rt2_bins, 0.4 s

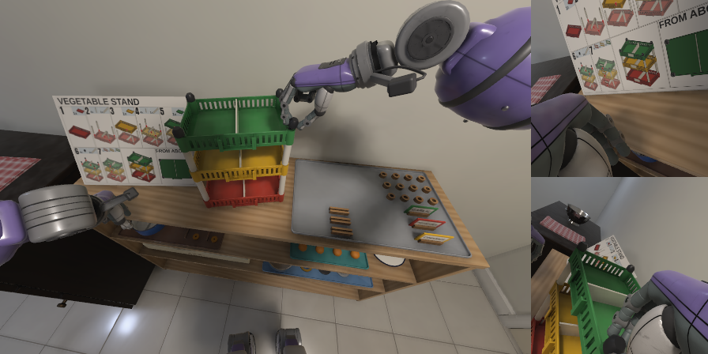R 443 -93 312, 13 25 -96, 47 84 28, 15, tips 15 31 124, 23 61 125, 6 60 125, -11 43 56. L 350 345 97, 0 0 -100, -77 -64 0, 26, tips 15 -26 124, 23 -68 125, 6 -67 126, -10 -40 66. Base. Head -4 50. Camera 106 -6 529, 64 -5 -76, -7 -100 0

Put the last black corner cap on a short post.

0 130 133 123 94 147 127 254 128 128 128 128 128 128 128 128 128 128 128 128 128 128 128 128 128 128 185 128 128 128 128 128 128 128 128 128 128 128 128 128 128 128 128 128
